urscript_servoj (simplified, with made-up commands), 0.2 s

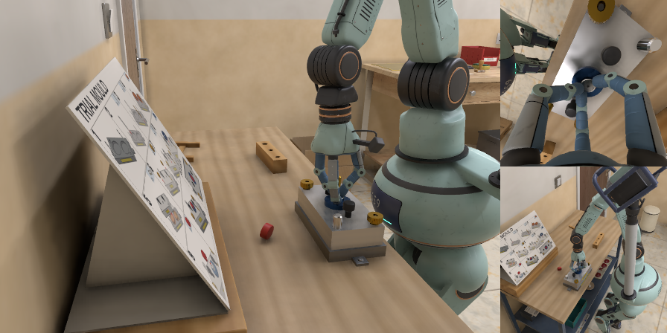R joints -26 8 136 3 31 23, 252 158 79, -8 6 -99, 100 1 -8, 12, tips 0 -8 140, 24 10 142, -8 0 140. Torso joints 270. Base. Camera 562 871 428, -17 -92 -36, -98 18 0
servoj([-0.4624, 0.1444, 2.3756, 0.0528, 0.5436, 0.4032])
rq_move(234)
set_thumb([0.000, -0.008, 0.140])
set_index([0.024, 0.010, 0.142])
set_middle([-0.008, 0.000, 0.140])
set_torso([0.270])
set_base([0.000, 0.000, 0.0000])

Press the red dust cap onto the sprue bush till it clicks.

servoj([-0.4698, 0.1932, 2.3728, 0.0246, 0.5115, 0.4378])
rq_move(255)
set_thumb([0.000, -0.006, 0.141])
set_index([0.009, 0.005, 0.139])
set_middle([-0.002, 0.001, 0.138])
set_torso([0.269])
set_base([0.000, 0.000, 0.0001])
